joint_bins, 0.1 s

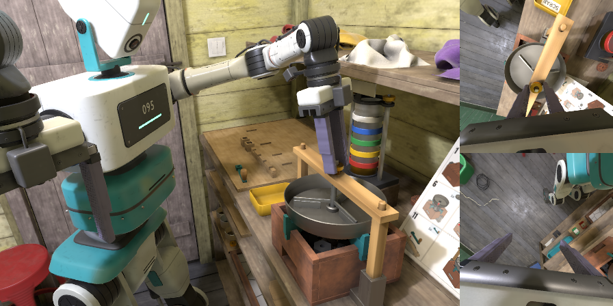R joints 43 112 -9 125 -55 108 -129, 240 -400 1137, 0 0 -100, 34 94 0, 128. L joints 102 12 -80 70 90 -95 32, 558 19 1095, 18 -9 -98, 46 89 0, 37. Torso joints 376. Base. Camera 557 -632 1403, -30 87 -40, 95 30 -7

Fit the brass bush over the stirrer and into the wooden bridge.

128 128 128 128 128 128 128 255 130 125 128 123 129 125 126 73 128 128 128 128
